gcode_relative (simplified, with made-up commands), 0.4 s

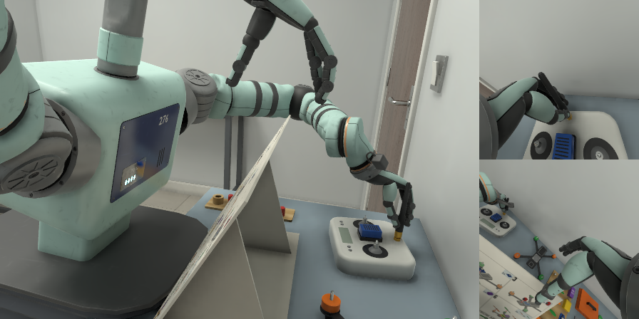R 358 -113 357, -8 0 -100, 100 0 -8, 81, tips 13 -10 103, 18 89 104, 3 90 105. L 569 183 78, 26 -28 -93, -74 -67 -1, 6, tips 12 -29 105, 21 -47 105, 5 -49 105. Base. Camera 428 -504 402, -25 91 -32, 96 28 4

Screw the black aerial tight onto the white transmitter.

T1 G91 G1 X-0.2 Y0.0 Z0.1
T2 G91 G1 X0.6 Y1.2 Z-2.1 A-0.4 B0.7 C-30.8 S0.0
T2 M100 (thumb) -0.5 -0.9 -0.5
T2 M100 (index) -1.0 1.5 -0.5
T2 M100 (middle) 0.3 0.9 0.2
